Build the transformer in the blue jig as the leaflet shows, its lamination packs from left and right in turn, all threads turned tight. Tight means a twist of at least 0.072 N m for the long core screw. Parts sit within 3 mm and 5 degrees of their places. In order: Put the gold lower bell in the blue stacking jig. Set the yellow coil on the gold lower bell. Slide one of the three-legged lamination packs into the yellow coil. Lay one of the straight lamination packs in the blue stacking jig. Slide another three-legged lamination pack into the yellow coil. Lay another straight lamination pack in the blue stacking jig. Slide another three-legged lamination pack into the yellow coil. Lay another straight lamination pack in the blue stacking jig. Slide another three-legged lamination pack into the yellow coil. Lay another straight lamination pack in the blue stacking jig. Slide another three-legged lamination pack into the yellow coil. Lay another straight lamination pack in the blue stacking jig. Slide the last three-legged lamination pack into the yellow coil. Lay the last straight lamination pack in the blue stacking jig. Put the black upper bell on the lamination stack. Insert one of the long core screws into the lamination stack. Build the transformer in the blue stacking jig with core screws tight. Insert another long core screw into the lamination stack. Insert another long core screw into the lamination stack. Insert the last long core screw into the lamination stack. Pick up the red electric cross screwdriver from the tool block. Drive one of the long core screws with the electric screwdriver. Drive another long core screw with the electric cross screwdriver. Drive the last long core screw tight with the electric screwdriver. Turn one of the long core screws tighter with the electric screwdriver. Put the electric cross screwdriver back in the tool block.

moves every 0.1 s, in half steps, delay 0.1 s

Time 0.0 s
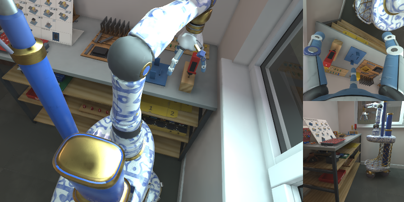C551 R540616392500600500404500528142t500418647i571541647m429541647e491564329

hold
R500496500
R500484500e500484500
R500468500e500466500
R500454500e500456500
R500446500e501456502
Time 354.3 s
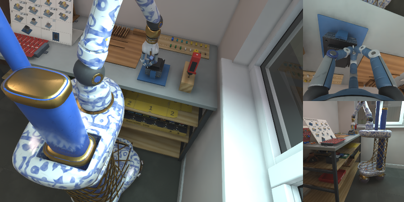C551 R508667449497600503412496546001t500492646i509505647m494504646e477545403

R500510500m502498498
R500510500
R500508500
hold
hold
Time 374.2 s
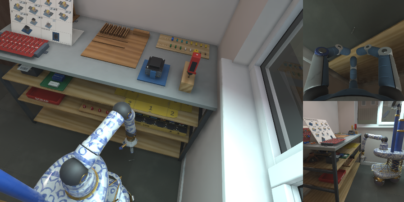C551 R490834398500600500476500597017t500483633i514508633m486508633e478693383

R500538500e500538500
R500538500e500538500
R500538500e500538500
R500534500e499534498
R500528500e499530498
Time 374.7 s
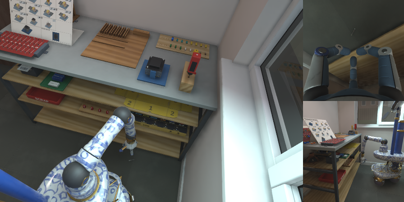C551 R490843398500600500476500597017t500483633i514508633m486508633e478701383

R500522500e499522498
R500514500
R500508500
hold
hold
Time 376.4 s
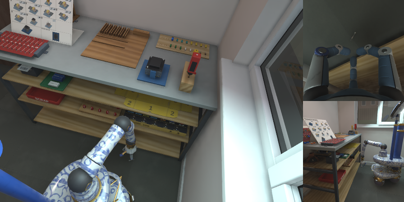C551 R490866398500600500476500597017t500483633i514508633m486508633e478726383

R500536500e500538500
R500524500e499524498
hold
hold
hold
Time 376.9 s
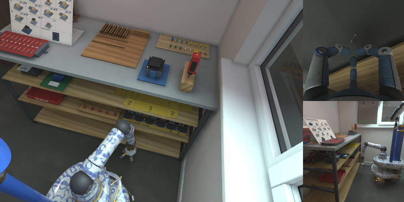C551 R490873398500600500476500597017t500483633i514508633m486508633e478731383

hold
hold
R501518502
R503538505
R504562507
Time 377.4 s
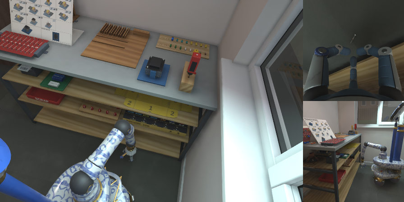C551 R490875399500600500476500597017t500483633i514508633m486508633e478732383

R507576510500498500500
R505570508
R504552507
R502526503
R500510500
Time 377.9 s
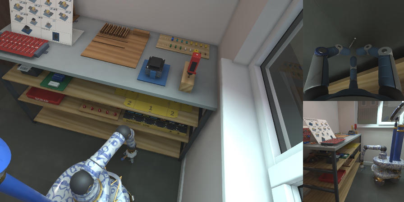C551 R491891400500600500475500597017t500483633i514508633m486508633e478750384

R500500500
hold
hold
hold
R500514500
R500528500
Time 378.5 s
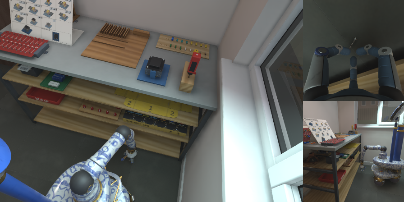C551 R492892401500600500475500597017t500483633i514508633m486508633e479751384

R498542501
R498548501
R500544500
R500532500
R500516500
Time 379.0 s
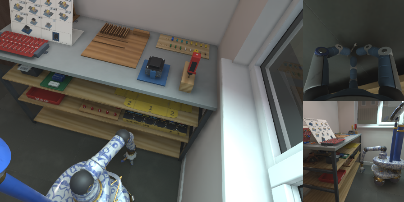C551 R491902401500600500475500597017t500483633i514508633m486508633e478762382

hold
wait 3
R501500502
R501498502
hold
hold
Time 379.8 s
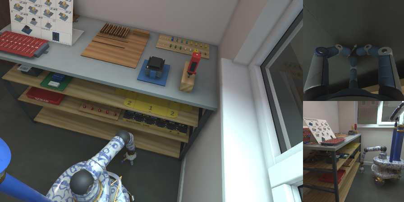C551 R491903401500600500475500597017t500483633i514508633m486508633e478762382

hold
R500502500
R500508500
R500512500
R500512500
R500512500
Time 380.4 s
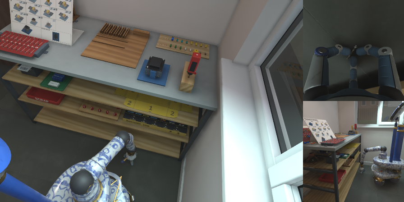C551 R491905401500600500475500597017t500483633i514508633m486508633e477764382

R500510500
R500506500
R500502500
hold
hold
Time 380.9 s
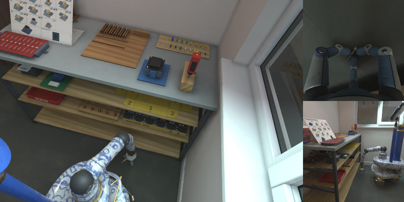C551 R491906401500600500475500597017t500483633i514508633m486508633e477766382

hold
R503502501
R503504501
R501508502
R500500500
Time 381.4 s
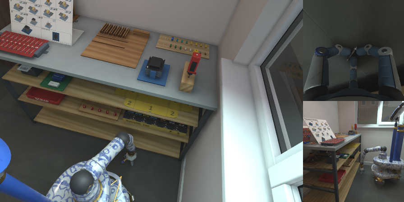C551 R492907401500600500475500597017t500483632i514508632m486508632e477767381

hold
hold
hold
hold
hold
Rt500504500i497498500m503498500
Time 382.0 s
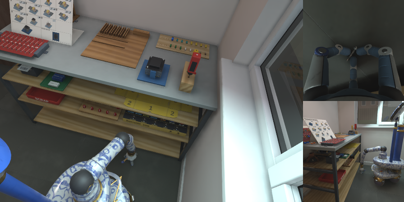C551 R492907401500600500475500597017t500483633i515508633m486508633e477766381

R501500502t500505500i496498500m504498500
Rt500505500i496498500m505498500
R500502500t500505500i495498500m505498500
Rt500504500i496498500m504498500
Rt500499500i496497500m504497500
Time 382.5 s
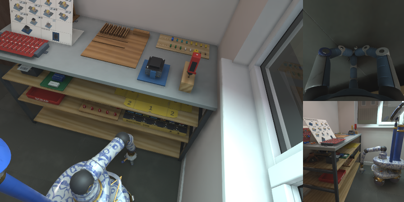C551 R492907401500600500475500597006t500490633i510506633m491506633e477766381

Rt500499500i496497500m504497500
Ri495497500m505496500
R499502498t500502499i498499498m502498498
Rt500505497i496498496m504497496
hold
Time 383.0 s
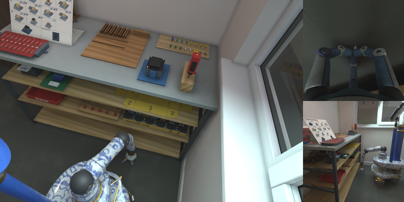C551 R492907401500600500475500597002t500489633i507504633m493504633e477766382

R499500498m505497496
Rt500504498
R500502500
Ri496497497m504497497
hold
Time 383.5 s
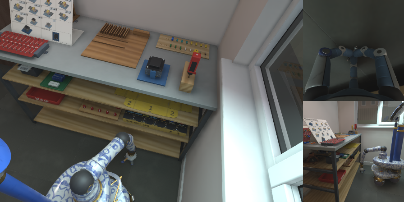C551 R492907401500600500475500597001t500490632i506504632m494505632e477766382

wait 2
R500498500
R500492500
R500486500t500504498m505496496
R500482500i495497497
R500480500
R500480500
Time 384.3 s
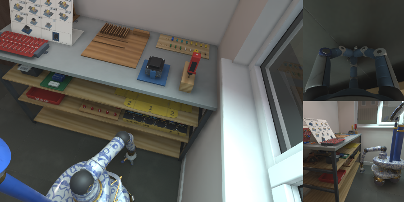C551 R492904401500600500475500597001t500490632i506504632m494505632e478763382

R500480500
R501482502
R500488500
hold
hold
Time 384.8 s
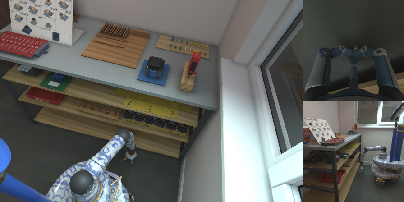C551 R492900401500600500475500597001t500490632i506504632m494505633e478759383

hold
hold
R499482496
R499460491
R497432485
R496412479501502502500
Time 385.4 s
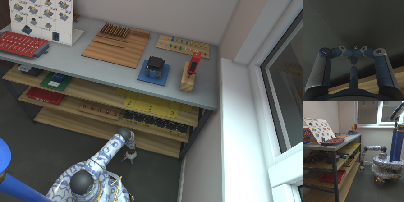C551 R491892399501600500475500597001t500490632i506504632m494505633e479751383

R498396475502504506500
R503392472503508512500
R508390473508514519500
R515394476511518524500
R519406478511520528500
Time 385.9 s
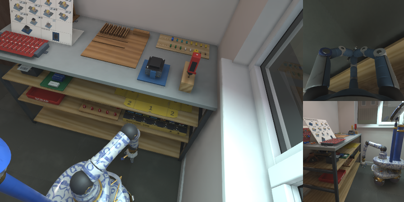C551 R492865393490599507485492599001t500490632i506504632m494505633e492724370

R521420481514520532500
R522430486515520533500
R522434486515522533500
R522438486514522532500
R522440486514522532500e535492408
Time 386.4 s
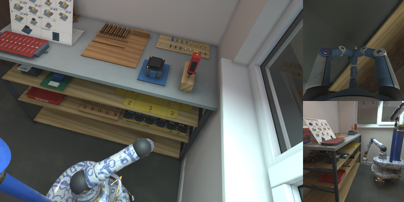C551 R496848390469593521505480598001t500490632i506504632m494505633e506716347

R521438488515522533500
R520438487515522533500
R521438484516522532500
R520440487516520532500
R522438486516522532500
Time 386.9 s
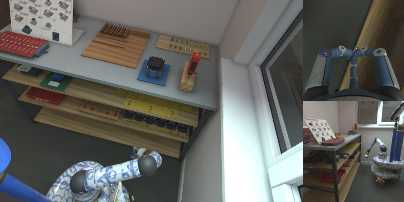C551 R501830386450576541533472590001t500490632i506505632m494505633e514714320

R520440487514522532500
R519438485514522532500
R519438485516522532500
R521440484516522532500
R520440487516522532500
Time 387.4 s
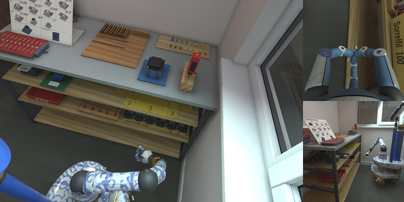C551 R505813383442555560557474578001t500490632i506505632m494505633e514715304

R518440488514520532500
R517440486514522532500
R517440486515522531500
R517440486516522532500
R517440486516522532500
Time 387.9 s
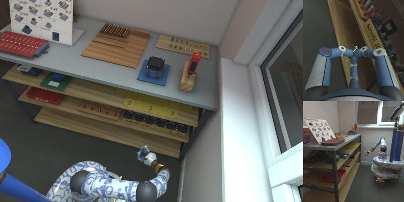C551 R509797380443531576576483563001t500490632i506505632m494505633e512715292

R517438486516522532500
R517440486515520531500
R516446487514520529500
R512458490510516522500
R507470493508510516500
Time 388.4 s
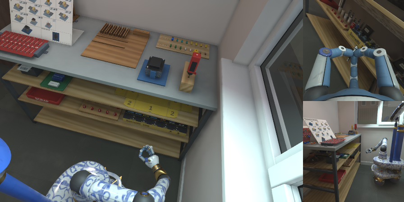C551 R514782377453509588588497547001t500490632i506505632m494505633e509715282

R503484498505506508500
hold
hold
hold
R500498500
R500494500
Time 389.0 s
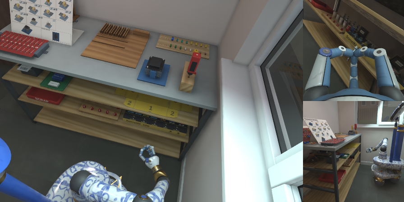C551 R514780377455505589589500545001t500490632i506505632m494505633e509715281

R500488500e501488502
R500480500e503480501
R500474500e503474501
R500468500e500470500
R500460500e500462500
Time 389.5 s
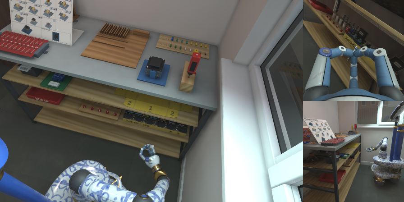C551 R514776377455505589589500545001t500490632i506505632m494505633e509710281

R500454500e500456500
R500448500e500450500
R500444500e498448501
R500444500e498448501
R500450500e498452501
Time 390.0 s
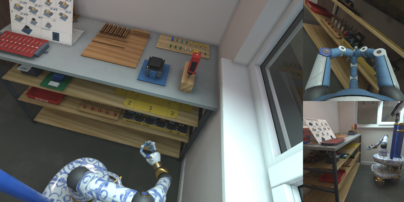C551 R514762377455505589589500545001t500490632i506505632m494505633e508696281

R500458500e500458500
R500460500e500460500
R500462500e501462502
R500460500e501462502
R500458500e500460500
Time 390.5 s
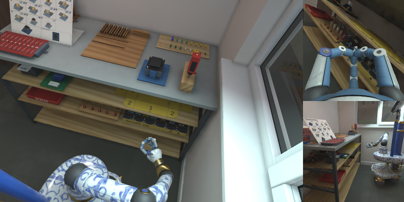C551 R514751377455505589589500545001t500490632i506505632m494505633e508686281

R500458500e500460500
R500458500e500460500
R500460500e500462500
R500464500e502464499
R500460500e503460501
